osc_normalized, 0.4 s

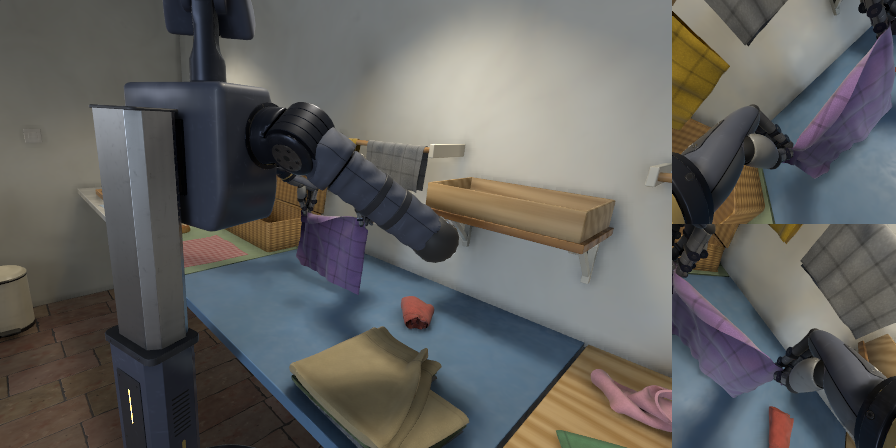R 474 -157 265, 14 -2 -99, 98 14 14, 0, tips 16 39 125, 23 51 126, 4 49 125, -12 47 121, -28 49 109. L 508 71 249, 9 -2 -100, -91 42 -9, 0, tips 13 -38 125, 20 -49 125, 4 -49 126, -12 -47 122, -28 -49 109. Base. Camera -486 -649 556, 82 50 -27, 53 -84 5

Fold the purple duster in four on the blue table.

[0.028, -0.006, -0.215, 0.011, 0.019, 0.000, 1.00, 0.000, 0.000, 0.000, 0.000, 0.000, 0.000, 0.000, 0.000, 0.000, 0.000, 0.000, 0.000, 0.000, 0.000, 0.000, 0.030, 0.001, -0.211, 0.009, -0.061, 0.003, 1.00, 0.000, 0.000, 0.000, 0.000, 0.000, 0.000, 0.000, 0.000, 0.000, 0.000, 0.000, 0.000, 0.000, 0.000, 0.000, 0.000, 0.000, 0.000]
